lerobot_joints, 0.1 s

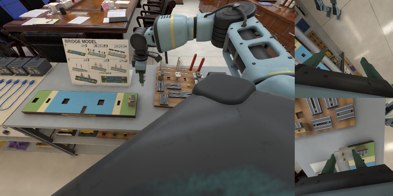R joints 120 48 -116 89 99 -74 -10, 528 -323 968, 0 0 -100, -75 66 -1, 49. L joints 127 65 -79 121 -67 110 -119, 358 303 1182, 0 0 -100, 0 100 0, 110. Torso joints 475. Base. Head -38 51. Camera 127 -47 1389, 50 -39 -78, -61 -79 0
{"right_j1.pos": 120.3, "right_j2.pos": 48.1, "right_j3.pos": -116.2, "right_j4.pos": 89.5, "right_j5.pos": 98.9, "right_j6.pos": -73.9, "right_j7.pos": -10.4, "right_grip.pos": 44, "left_j1.pos": 126.7, "left_j2.pos": 64.5, "left_j3.pos": -79.1, "left_j4.pos": 120.8, "left_j5.pos": -67.3, "left_j6.pos": 109.5, "left_j7.pos": -118.8, "left_grip.pos": 100, "t1.pos": 474.6, "forward.pos": 0.0, "left.pos": 0.0, "turn_left.pos": 0.0, "pan.pos": -37.9, "tilt.pos": 51.1}

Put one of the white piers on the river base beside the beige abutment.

{"right_j1.pos": 119.4, "right_j2.pos": 40.1, "right_j3.pos": -115.5, "right_j4.pos": 87.7, "right_j5.pos": 100.0, "right_j6.pos": -72.5, "right_j7.pos": -5.0, "right_grip.pos": 35, "left_j1.pos": 127.0, "left_j2.pos": 64.5, "left_j3.pos": -78.9, "left_j4.pos": 120.9, "left_j5.pos": -67.1, "left_j6.pos": 109.7, "left_j7.pos": -118.7, "left_grip.pos": 100, "t1.pos": 473.4, "forward.pos": -0.2, "left.pos": 0.0, "turn_left.pos": 0.0, "pan.pos": -37.9, "tilt.pos": 51.1}
